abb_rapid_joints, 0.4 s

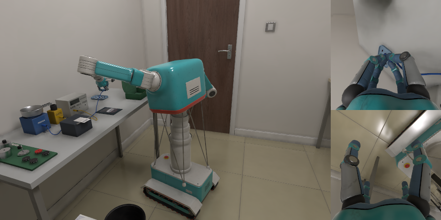R joints -11 43 -39 129 19 -87 -41, 177 -273 489, 0 0 -100, 0 100 0, 126, tips 0 -73 123, 72 0 123, 0 72 123, -72 0 123. L joints 110 80 -104 112 118 -31 27, 526 198 874, 36 -57 -73, -87 8 -49, 2, tips 0 10 120, 2 0 121, 0 -6 122, -15 0 122. Torso joints 265. Base. Camera -729 1184 1277, 55 -76 -36, -82 -57 -4
T_ROB_R: MoveAbsJ [-10.6,43.0,-38.6,129.4,19.2,-86.6,-41.2], vmax, fine, tool0;
T_ROB_R: g_MoveTo 126.1;
T_ROB_R: Set_thumb [0.0,-72.6,123.2];
T_ROB_R: Set_index [72.4,0.0,123.3];
T_ROB_R: Set_middle [0.0,72.4,123.3];
T_ROB_R: Set_ring [-72.4,0.0,123.3];
T_ROB_L: MoveAbsJ [110.1,79.7,-103.8,112.2,117.8,-30.8,27.2], vmax, fine, tool0;
T_ROB_L: g_MoveTo 2.4;
T_ROB_L: Set_thumb [0.0,9.8,120.4];
T_ROB_L: Set_index [1.5,0.0,121.2];
T_ROB_L: Set_middle [0.0,-6.0,122.1];
T_ROB_L: Set_ring [-15.5,0.0,122.0];
Set_torso [265.5];
Set_base [0.0,0.0,0.0];

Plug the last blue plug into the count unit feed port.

T_ROB_R: MoveAbsJ [-10.6,43.0,-38.7,129.2,19.2,-86.4,-41.3], vmax, fine, tool0;
T_ROB_R: Set_index [72.3,0.0,123.3];
T_ROB_R: Set_ring [-72.3,0.0,123.3];
T_ROB_L: MoveAbsJ [124.1,89.4,-118.2,124.0,83.0,-30.3,76.2], vmax, fine, tool0;
T_ROB_L: g_MoveTo 0.0;
T_ROB_L: Set_thumb [0.0,-11.3,103.4];
T_ROB_L: Set_index [-31.6,0.0,86.2];
T_ROB_L: Set_middle [0.0,29.3,86.9];
T_ROB_L: Set_ring [20.5,0.0,92.0];
Set_torso [266.4];
